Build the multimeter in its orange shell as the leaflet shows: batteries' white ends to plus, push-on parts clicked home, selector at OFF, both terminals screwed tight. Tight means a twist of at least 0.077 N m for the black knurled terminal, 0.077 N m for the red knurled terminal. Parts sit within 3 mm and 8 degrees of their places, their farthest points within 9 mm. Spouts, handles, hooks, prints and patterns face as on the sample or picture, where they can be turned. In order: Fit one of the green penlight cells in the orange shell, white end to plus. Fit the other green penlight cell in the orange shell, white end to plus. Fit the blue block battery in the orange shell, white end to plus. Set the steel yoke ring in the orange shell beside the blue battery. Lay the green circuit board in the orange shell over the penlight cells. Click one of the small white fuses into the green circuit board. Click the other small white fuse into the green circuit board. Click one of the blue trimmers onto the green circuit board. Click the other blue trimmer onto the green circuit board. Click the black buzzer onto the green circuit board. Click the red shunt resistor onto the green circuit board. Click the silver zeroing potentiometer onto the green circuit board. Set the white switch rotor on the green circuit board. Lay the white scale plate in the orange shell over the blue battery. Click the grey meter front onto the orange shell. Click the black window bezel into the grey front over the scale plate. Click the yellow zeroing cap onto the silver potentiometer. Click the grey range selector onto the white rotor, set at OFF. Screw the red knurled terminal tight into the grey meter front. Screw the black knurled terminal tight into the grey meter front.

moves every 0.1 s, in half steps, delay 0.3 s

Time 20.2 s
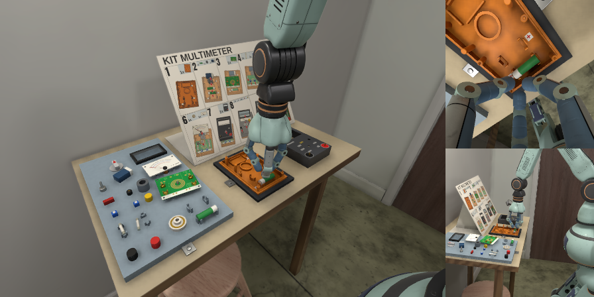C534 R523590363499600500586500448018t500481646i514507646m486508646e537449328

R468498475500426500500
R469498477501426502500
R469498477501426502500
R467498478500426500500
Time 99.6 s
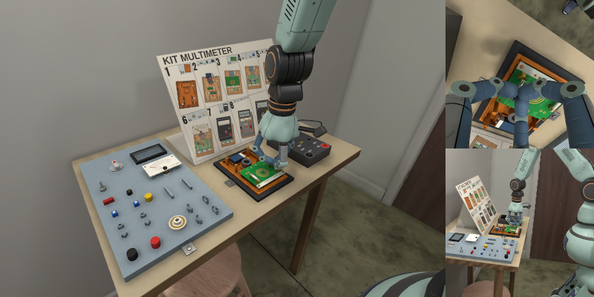C534 R531594373500600501420500439002t500489633i506503630m494506632e541454335

R501502502485496488500
R500504500491498493500
R500508500
R500506500
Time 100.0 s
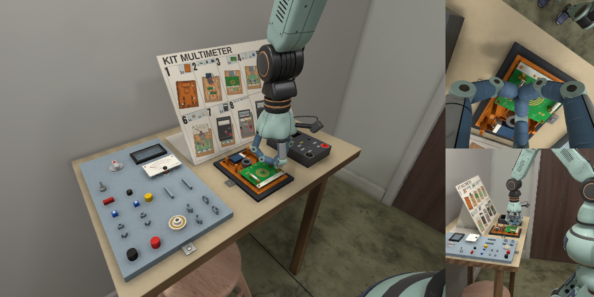C534 R531594374506600492422500437002t500489633i506503630m494506632e539456336

hold
hold
R500502500
R500506500
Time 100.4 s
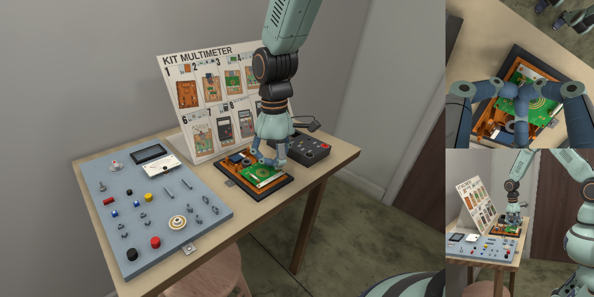C534 R532595373509599490422500437002t500489633i506503630m494506632e538458338

R500506500
hold
R500500500
hold
hold
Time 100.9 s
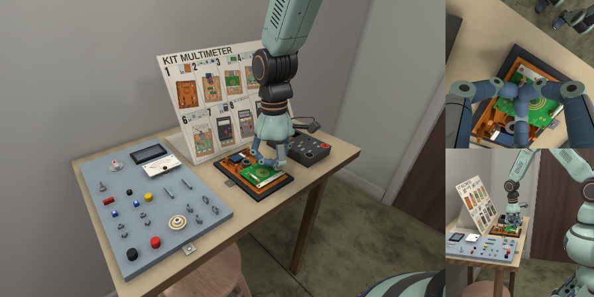C534 R532596373509599490422500437002t500489633i506503630m494506631e538458338

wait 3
Rt500502499i499500500m501498499
Rt500501500i499500500m500499500
R497500499t500498500i502501500m498501500
Rt500496500i504502500m496502500
R500500500t500491500i508505500m493504500
Ri508505502m492503501
Ri506504502
Ri504503502m496501501
Rt500500499
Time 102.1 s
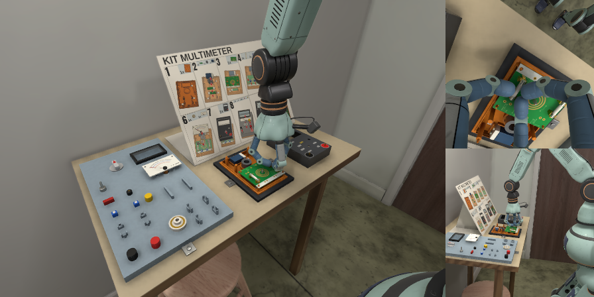C534 R531596373509599490422500437013t500483633i511506630m489509631e538458338

Rm499500500
R500498500
R500494500
R500492500
R500492500
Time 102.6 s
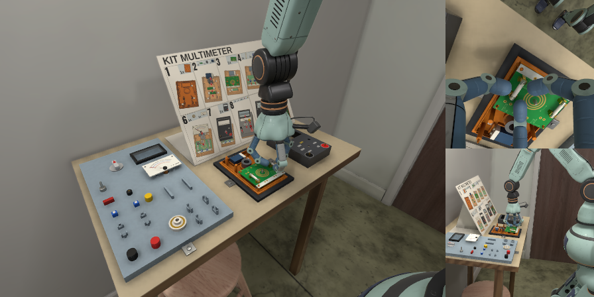C534 R531596373508599490422500437023t500480632i517509632m484510632e538458338

R500494500500504500500
R502498499503516501500
R504500501505526502500
R504500501508530504500
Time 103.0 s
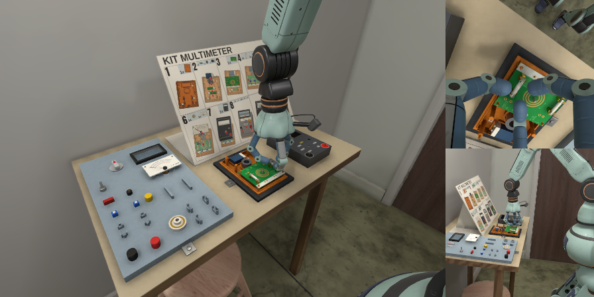C534 R531594373508599490422500437023t500480632i517509632m484510632e538457337

R504500501508530504500
R503500501507530502500
R503500501505530502500
R503500501506530504500
